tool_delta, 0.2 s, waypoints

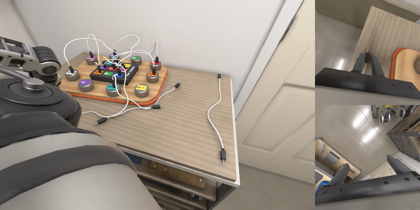R 479 132 -169, 0 100 0, -66 0 75, 110. L -428 359 398, -56 82 12, 21 0 98, 24. Base. Head 49 44. Camera 424, 0 69 73, 100 0 0

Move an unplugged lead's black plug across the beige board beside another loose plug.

R500500500 L493500517500500500500 B500500500 E500500
